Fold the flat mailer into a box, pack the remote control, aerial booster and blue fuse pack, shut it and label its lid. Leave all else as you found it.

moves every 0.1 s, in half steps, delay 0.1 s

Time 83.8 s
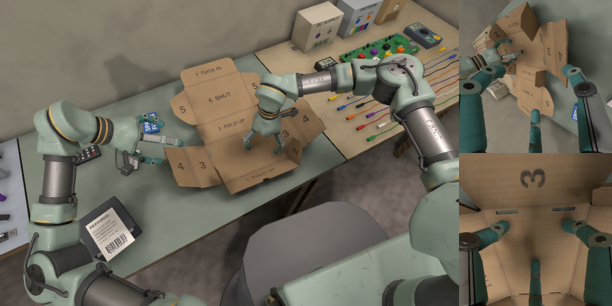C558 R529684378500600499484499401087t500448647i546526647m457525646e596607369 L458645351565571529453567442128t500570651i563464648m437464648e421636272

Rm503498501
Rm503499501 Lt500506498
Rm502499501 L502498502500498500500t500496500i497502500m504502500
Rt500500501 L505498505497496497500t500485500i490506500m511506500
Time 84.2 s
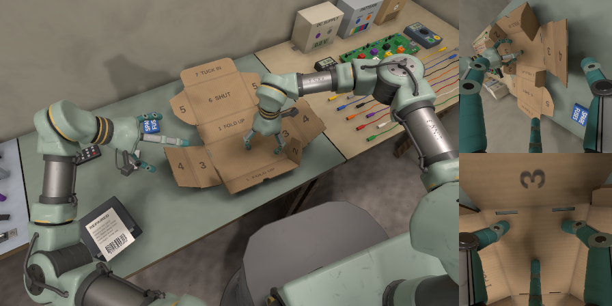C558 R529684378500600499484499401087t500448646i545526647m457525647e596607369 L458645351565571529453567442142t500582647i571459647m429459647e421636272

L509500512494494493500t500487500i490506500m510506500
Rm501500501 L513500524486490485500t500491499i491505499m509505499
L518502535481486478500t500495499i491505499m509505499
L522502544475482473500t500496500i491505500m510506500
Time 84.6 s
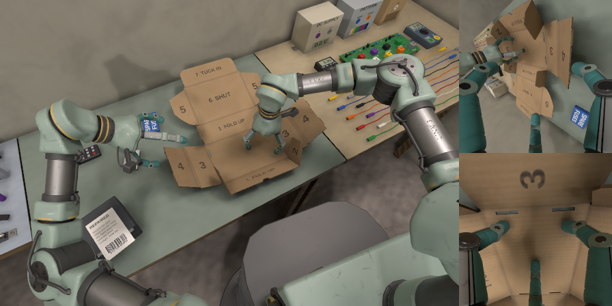C558 R529684378500600499484499401087t500448647i545526647m456525647e596607369 L459645353567569528458566438119t500567647i559466647m441466647e422636273

Rm500500501 L525502550473480469500t500495500i490506500m511506500
L528502553470480466500t500494500i489506500m511506500
Rm499501501 L528502553470478466500t500492500i490506500m510506500
L526504554468478466500t500492500i496502500m504503500
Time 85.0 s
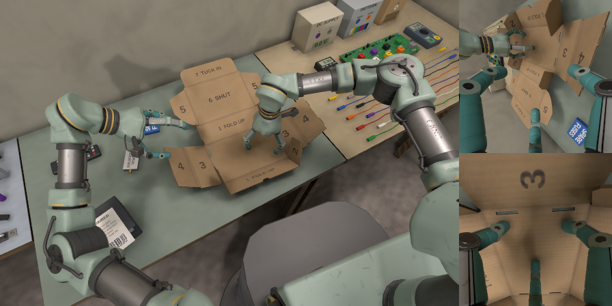C558 R529684378500600499484499401087t500448647i545526647m456525647e596607369 L462645361575561526476562425096t500561647i547473647m454473646e426638281

Rt500499499 L526504554470478466500t500492500i496503500m504503500
L526504554469478464500t500492500i497502500
Ri494502500m498501500 L528504553469478464500t500501500i499501500m501501500
L528506553468478466500t500494499i487507498m512507498
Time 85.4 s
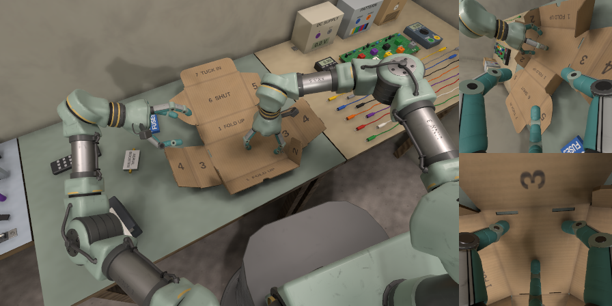C558 R529684378500600499484499401088t500447646i545527647m456525646e596607369 L467646370584548526499549413082t500551647i542476647m459477646e432641290

Rt500500501m498502501 L530506553470478466500t500497500i499501500m501500500
L531508555470478466500t500492499i492505499m508504499
Rt500501501i495501501m498502502 L534514552473478463500t500498500i505497501m495497501
Rm497502501 L540530551479480462500
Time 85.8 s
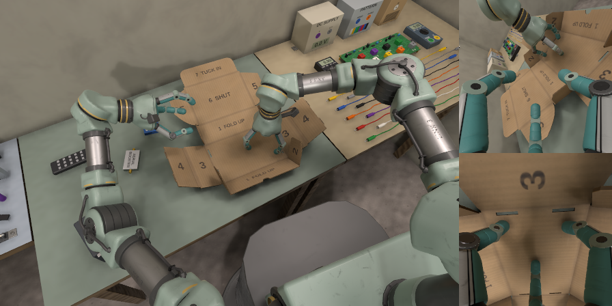C558 R529684378500600499484499401088t500447647i545527646m456526646e596607369 L471647378588538528515534407069t500546646i536480646m464479646e437643295

Rm497502501 L545546545487484462500
L543550536495488466500
L534542525501492475500e546550514
Rm496502501 L523526513e531532510
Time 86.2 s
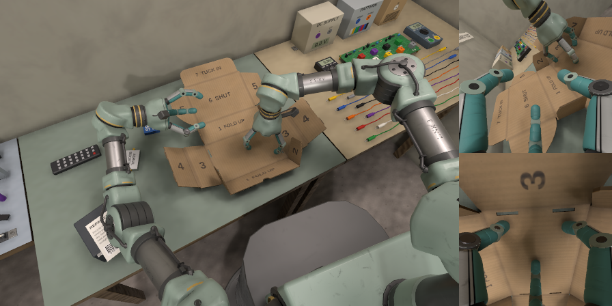C558 R529684378500600499484499401088t500448647i545527646m456526646e597607369 L478654385592521534529522407077t500546646i540477647m460477647e446652299

Ri496500501 L511514506501498494500
hold
L502500500500500498500
Rt500500499m495502501
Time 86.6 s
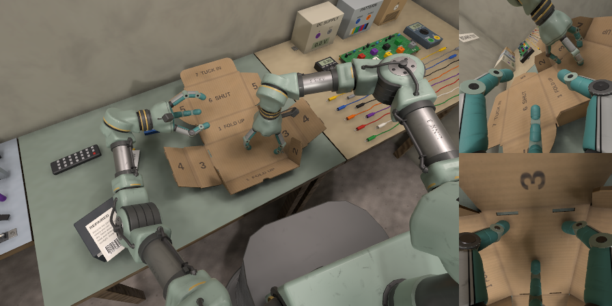C558 R529684378500600499484499401088t500448647i545527646m456526646e597607369 L479655386592518535531522407077t500546646i540477647m460477647e448655300

Ri496499501
L502504500
Rm495503501 L503518497
Rt500500501 L505532497
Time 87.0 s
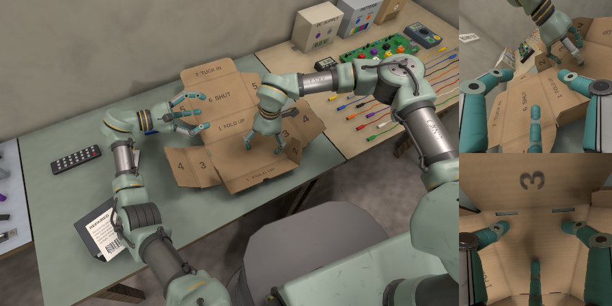C558 R529684378500600499484499401088t500448646i545527646m456526646e597607369 L479656386592518535531522407077t500546646i540477647m460477647e448655300

Ri497499502m494503501 L505542497
L505542497
L506536499
L506528499
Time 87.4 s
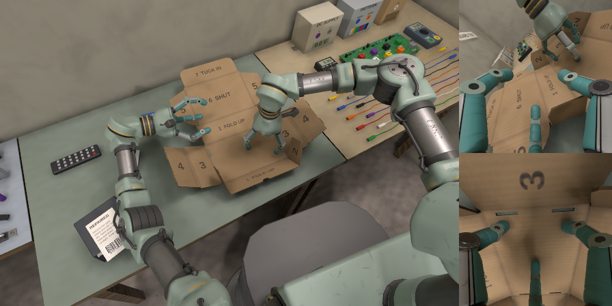C558 R529684378500600499484499401087t500448647i544526647m456526647e596607369 L480663386592518535531522407077t500546646i540477647m460477647e449657299

Ri498499501m494504501 L504520499
Rm493504501 L503514497
L503508495
Rt500500499 L505504493
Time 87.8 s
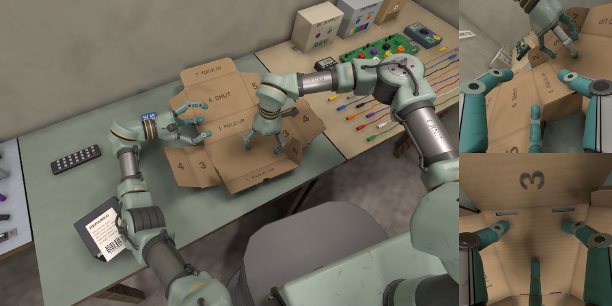C558 R529684378500600499484499401087t500448647i544526647m456526647e596607369 L480666386592518535531522407077t500546646i540477647m460477647e450658299

Ri499499500 L505496493
Rm493504500 L504492491
L506488489
Rm492504500 L509484484
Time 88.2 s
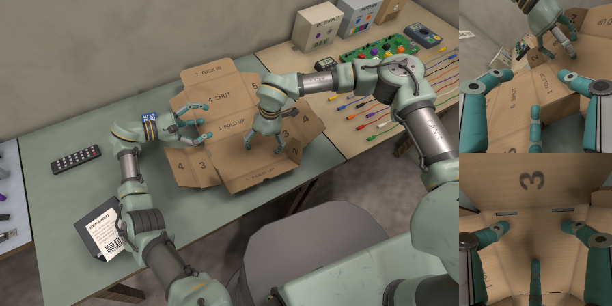C558 R529684378500600499484499401088t500448646i545526646m455526647e597607369 L481665385592518535531522407077t500546646i540477647m460477647e450659298

Rt500500501 L512478479
Ri500499501 L514478470
Rm494504501 L515482458
Ri502498501 L515488449
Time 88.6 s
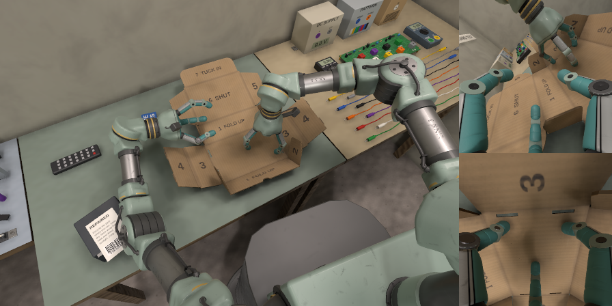C558 R530684379500600499484499401090t500448647i542528646m450528647e596607369 L484660383592519535530523408077t500546646i540477647m460477647e449661295

R493498497500500500500t500499500m498502500 L491502498500500498500 B500500500
Ri504497501m499501500
R493498497m500501500
Ri504497501m502499500
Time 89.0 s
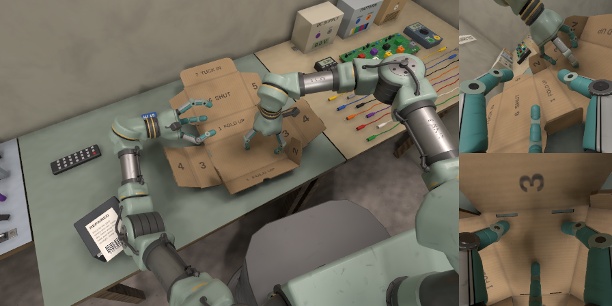C558 R529684378500600499483499401092t500447647i545526647m450529647e596607369 L484660383592518534530523408077t500546646i540477647m460477647e449661296

Rm504498500
Rm504497500 L497498497500500500500
Le485484499
Ri501500500 Le474474493
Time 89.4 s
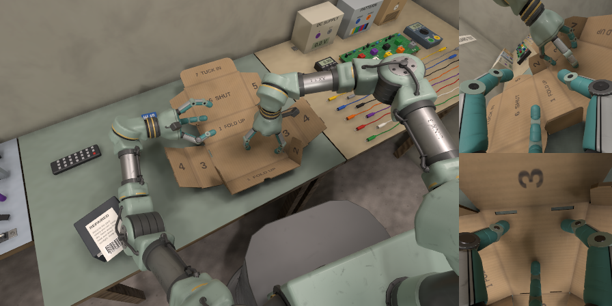C558 R529684378500600499483499401090t500447647i546524647m453527647e596607369 L484660383592518534530523407077t500546646i540477647m460477647e449661296

Ri501501500 Le463464490
Ri500501500m501500500 Le461460492
Ri499501500 Le463458492
Ri498501500 Le466458495
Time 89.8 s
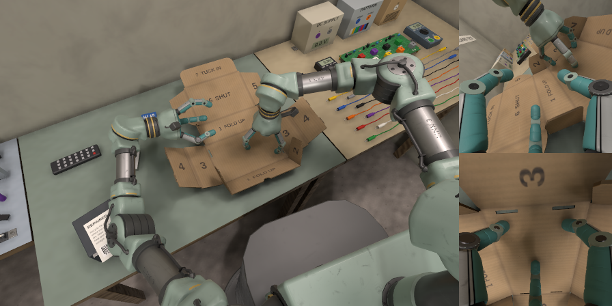C558 R529684378500600499484499401090t500447647i547525647m454526647e596607369 L484660383592518534530523407077t500546646i540477647m460477647e444657294

Ri498501500 Le469454497
Ri498501500 Le471452500
Le474450504
Ri498501500 Le478452503
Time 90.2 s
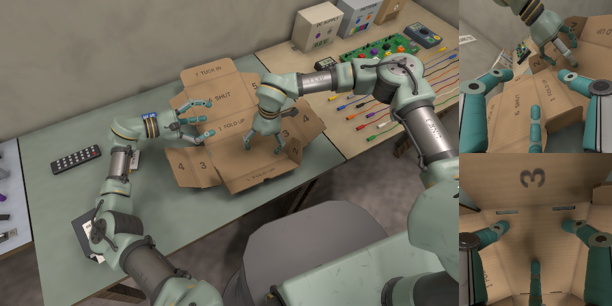C558 R529684378500600499484499401090t500447647i546526647m455526647e596607369 L483660383592518534530523407077t500546646i540477647m460477647e437648292

Le481452508
Le484450512
Le488452511
Le490450512
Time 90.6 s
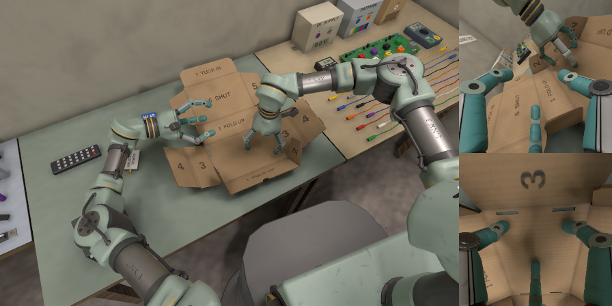C558 R529684378500600499484499401089t500447647i545527647m455526647e597607369 L483660383592518534530523407077t500546646i540477647m460477647e433641293

Le493450516
Le496450517
Ri499499500 Le498450521
Le502452518
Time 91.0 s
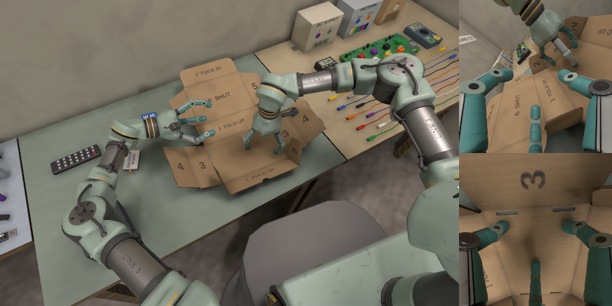C558 R529684378500600499484499401089t500447647i545527647m454526647e597607369 L483660383592518534530523407077t500546646i540477647m460477647e432633294

Le505452521
Ri500499500
Le507478515
hold
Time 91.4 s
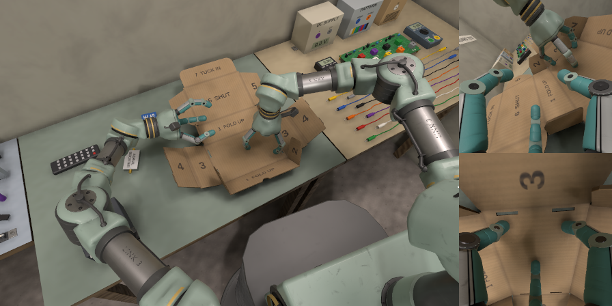C558 R529684378500600499483499401089t500447647i545526647m454526647e597607369 L483660383592518534530523407077t500546646i540477647m460477647e432627295

hold
hold
hold
R506508499502500500500 L498508502
R508516498 L493518506
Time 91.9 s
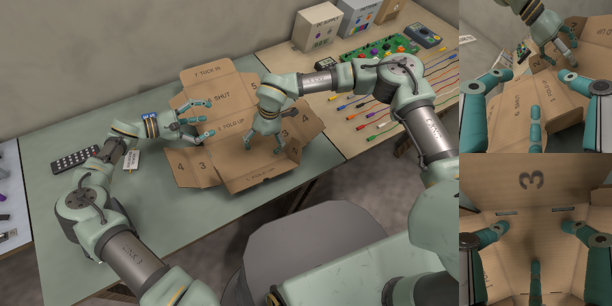C558 R529684378500600499483499401089t500447647i545526647m455526647e597607369 L483660383592518534530523407077t500546646i540477647m460477647e432625296

R510518498 L490526508498498500500
Ri501500500 L490526508
R508518498 L492522508
Ri502500501 L493518508
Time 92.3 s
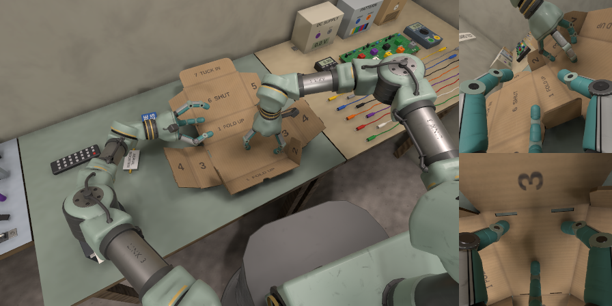C558 R529685378499600500483499401089t500447646i544526646m453526646e597607369 L481664385592518535531523408077t500546646i540477647m460477647e434628298

L497512505
Rm502499501 L498508502
Ri503500502 L502500498
L503494495
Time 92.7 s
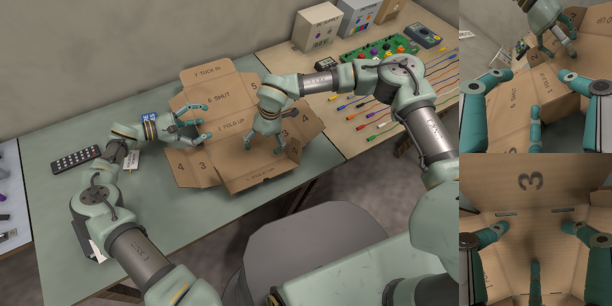C558 R529685378499600500483499401089t500447646i544526646m453526646e597607369 L480666385592518535531522408077t500546646i540477647m460477647e435630299

Rm503499501 L504488491
L506484489
Ri504501502 L511480483
L516476478
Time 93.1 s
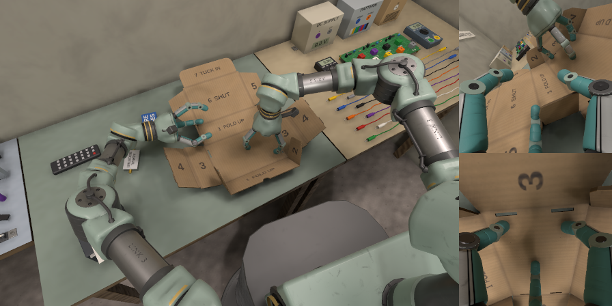C558 R529684378500600499483499401089t500447646i544526646m454526646e597607369 L480665384592518535531522408077t500546646i540477647m460477647e434629298

L520472469
Rm504499501 L524470460
Rt500501501i505501502 L528472453498500498500
Rt500501500 L531476448
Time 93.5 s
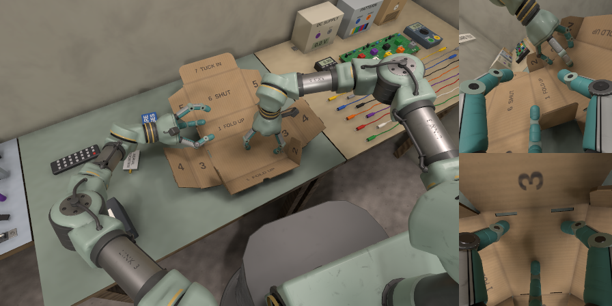C558 R529684378500600499483499401089t500447647i544526647m454527647e597607369 L484661379592518535531523408078t500546646i540477647m459475647e428625291

Ri505501501 L531484446m501503500
L533492446
Ri506501501 L533502446m500505500
Rt500499500 L533510446m499506500
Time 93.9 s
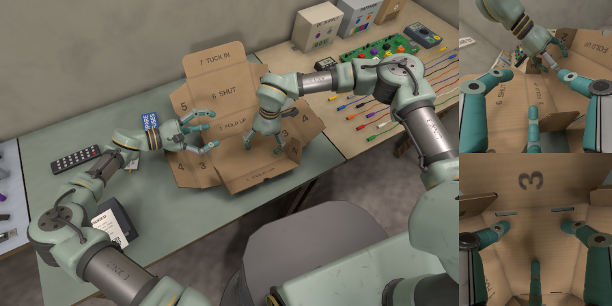C558 R529684378500600499483499401088t500448647i545526647m454527647e597607369 L488658371592518535531523408077t500546646i540477647m462472646e424623284

Ri506502501m504498500 L530518448
L525522456m497506500
L518520469m495505500
Lm492505501
